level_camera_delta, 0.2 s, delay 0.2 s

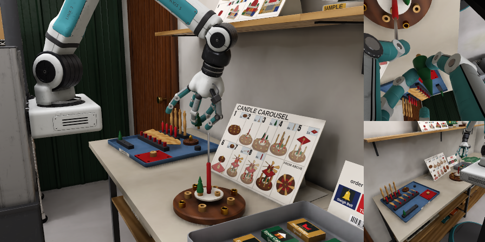R 42 212 981, -25 92 30, -67 -39 63, 131, tips 0 -43 146, 16 -4 148, 52 72 147, -52 72 147, -14 -4 147. Base. Camera 506, -1 22 98, 100 2 0

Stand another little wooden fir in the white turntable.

R561571437502523505501t500500500i495501498m500500500r500500500l506501498 B500500500
